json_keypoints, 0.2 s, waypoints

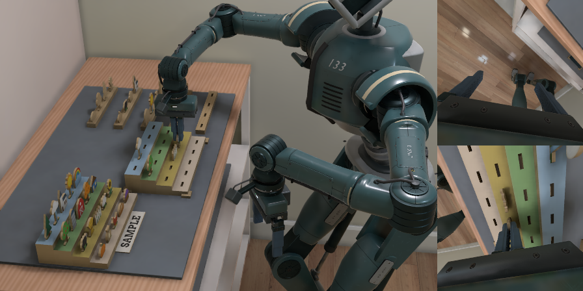R 434 -268 75, -1 0 -100, 90 -43 -1, 4. L 369 282 130, 0 0 -100, 0 -100 0, 110. Base. Camera 799 1442 1129, -23 -82 -53, -96 29 -2
{"right": {"points": [434.9, -268.2, 195.1, 423.5, -262.5, 75.2, 445.1, -272.8, 75.0]}, "left": {"points": [368.9, 282.4, 250.1, 368.9, 217.3, 130.2, 368.8, 347.3, 130.1]}, "base": [0.0, 0.0, 0.000]}

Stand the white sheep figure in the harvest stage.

{"right": {"points": [435.5, -268.7, 193.1, 426.0, -264.0, 73.2, 444.1, -272.6, 73.0]}, "base": [-0.1, -0.1, 0.000]}
